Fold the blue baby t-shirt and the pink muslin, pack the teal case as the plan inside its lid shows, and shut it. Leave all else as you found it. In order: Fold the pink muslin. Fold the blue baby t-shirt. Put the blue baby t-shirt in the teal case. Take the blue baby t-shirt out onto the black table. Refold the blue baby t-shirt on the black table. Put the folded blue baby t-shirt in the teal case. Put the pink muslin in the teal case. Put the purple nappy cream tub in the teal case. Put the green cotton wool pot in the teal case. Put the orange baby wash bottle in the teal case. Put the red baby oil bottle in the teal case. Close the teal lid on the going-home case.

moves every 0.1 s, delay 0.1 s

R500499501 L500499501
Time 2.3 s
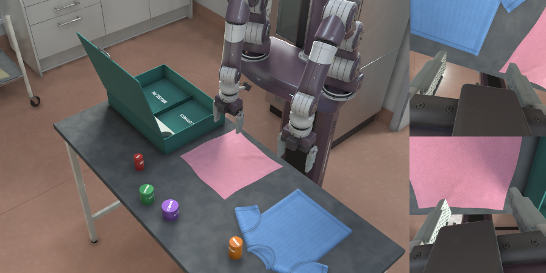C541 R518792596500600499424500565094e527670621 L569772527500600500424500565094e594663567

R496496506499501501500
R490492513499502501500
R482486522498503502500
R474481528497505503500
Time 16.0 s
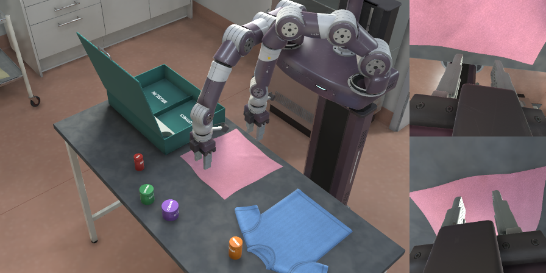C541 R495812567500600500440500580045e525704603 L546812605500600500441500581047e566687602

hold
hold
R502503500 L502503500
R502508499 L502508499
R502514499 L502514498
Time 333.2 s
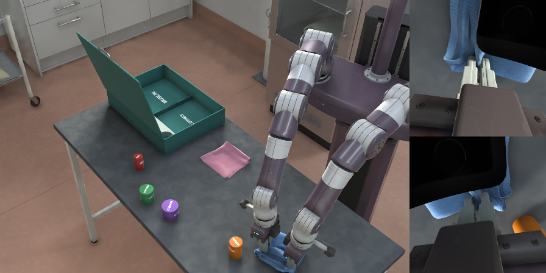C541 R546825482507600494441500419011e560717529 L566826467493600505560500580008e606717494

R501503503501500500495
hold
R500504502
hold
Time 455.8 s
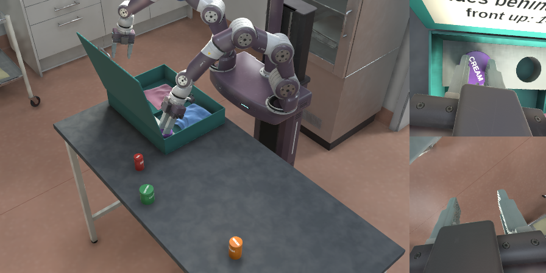C541 R399798727478597494406478475060e473711721 L456813612461588474445500583003e531716635

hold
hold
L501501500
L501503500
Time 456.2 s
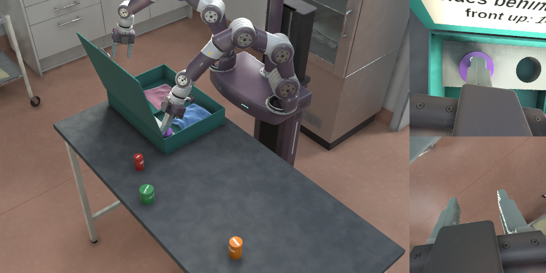C541 R399798727478597494406478475060e473711721 L456813612461588474445500583000e531716635

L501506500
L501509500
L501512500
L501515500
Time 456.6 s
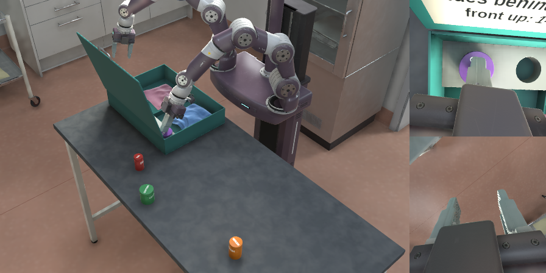C541 R399798727478597494406477475060e473711721 L456813612460588474445500583000e531716635

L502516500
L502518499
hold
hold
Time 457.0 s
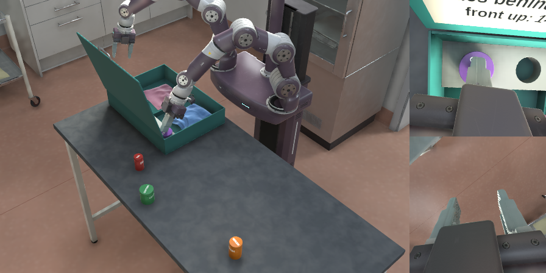C541 R400798727478597494406477475060e473711721 L456813612459587473445500583000e531716635

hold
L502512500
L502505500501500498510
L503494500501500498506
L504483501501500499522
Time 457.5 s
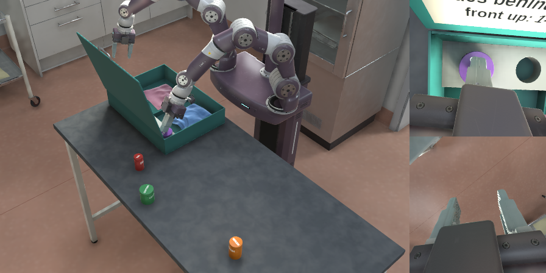C541 R399798727478597494406478475060e473712721 L456813612461588474445500583006e531715635

L506474502
L510472504500500501540
L511473504500500501528
L512475504499500500528
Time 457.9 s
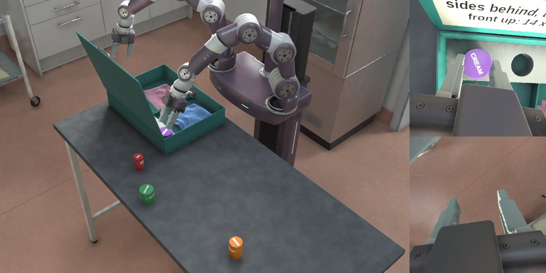C541 R399798727478597494406477475060e473711721 L458803613460588474445500583055e538709636

L510480504
L507486503500500500500
L504493501
L502497500
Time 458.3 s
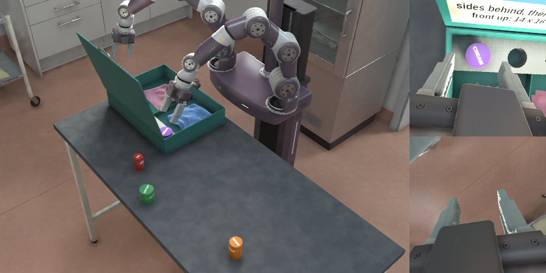C541 R399798727478597494406478475060e473711721 L461795615460588473445500584070e543706637

hold
hold
L507499491
L513498481500499501503
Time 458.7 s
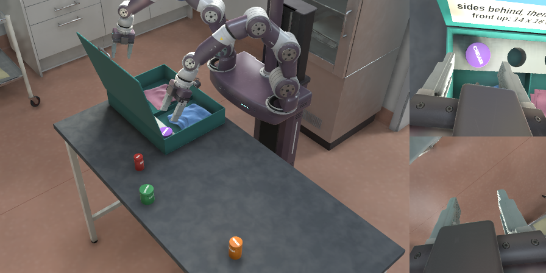C541 R399798727478597494406478475060e473711721 L461795614460588473445500584070e544706637

L519497470500498501500
L523496464499498500500
L525496461499498500500
L524496460499498501500
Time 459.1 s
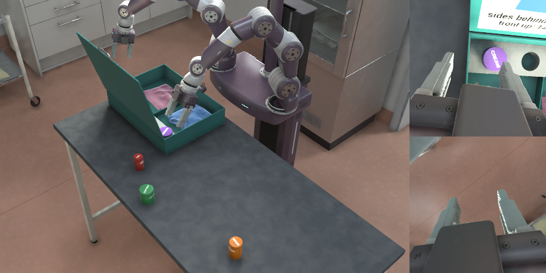C541 R399798727478597494406478475060e473711721 L469794601460587472443500582073e549704633

L520496459499498501500
L515498459499497500503
L506500459499497500500
L496502459499498501500
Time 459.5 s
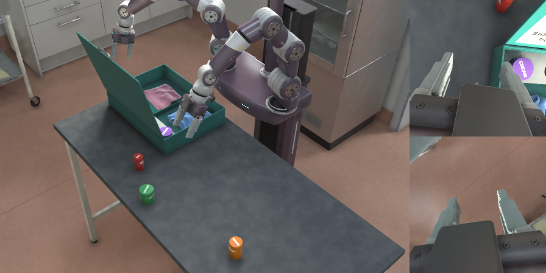C541 R399798727478597494406477475060e473711721 L476793585460587471441500581076e550703627

L488503458499498501500
L483504457499498501500
L481505458498498501500
L480505459498498502500
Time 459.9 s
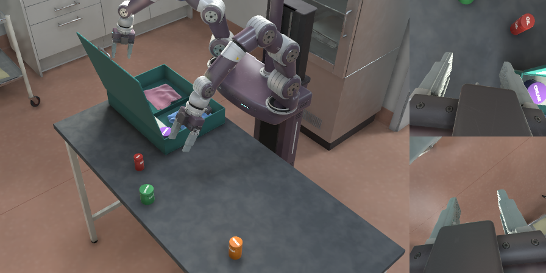C541 R399798727478597494406477475060e473711721 L471795567460586469439500579076e542709617

L479507461498498502500
L477510462499498501500
L476514466
L473517468499499501500
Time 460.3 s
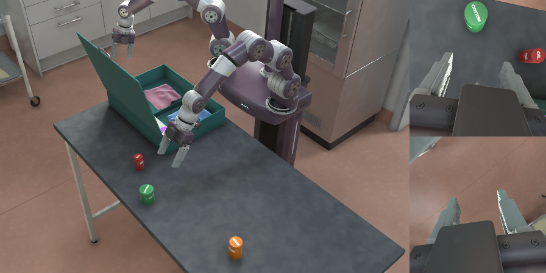C541 R399798727478597494406477475060e473711721 L461799551460586467437500577076e532719607

L472520470
L473521474
L478518479
L484512485
